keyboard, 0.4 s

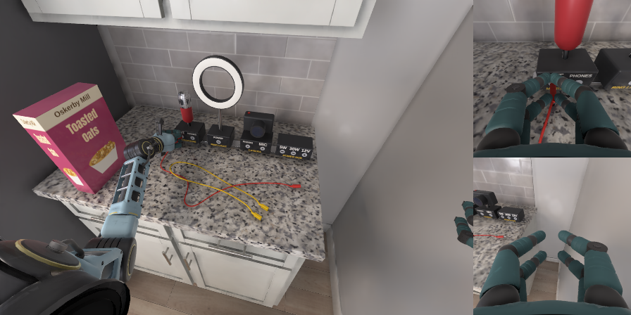R 447 332 198, 10 32 94, 99 -7 -8, 18, tips 19 -17 131, 19 17 131, -19 17 131, -19 -17 131. L -245 494 659, 24 40 89, 97 0 -26, 0, tips 18 3 132, 19 -8 133, -19 -7 131, -19 11 132. Base. Camera 555, 0 68 73, 100 0 0

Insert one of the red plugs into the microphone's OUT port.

R> s1 L> d1 w5
